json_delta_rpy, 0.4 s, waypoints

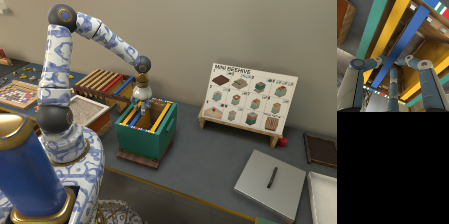R 329 -268 226, 4 8 -100, -36 -93 -9, 27, tips 0 -25 146, 16 11 144, -16 12 145. Base. Camera -522 -382 884, 78 -2 -62, -2 -100 0

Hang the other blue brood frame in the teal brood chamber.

{"arm": {"position": {"x": 39.9, "y": 17.2, "z": 45.6}, "rotation": {"roll": 0.0, "pitch": 0.1, "yaw": -0.2}, "grip": 0.25, "thumb": {"thumb_x": 0.0, "thumb_y": -1.0, "thumb_z": 1.0}, "index": {"index_x": 5.0, "index_y": 2.0, "index_z": 2.0}, "middle": {"middle_x": -5.0, "middle_y": 1.0, "middle_z": 2.0}}}
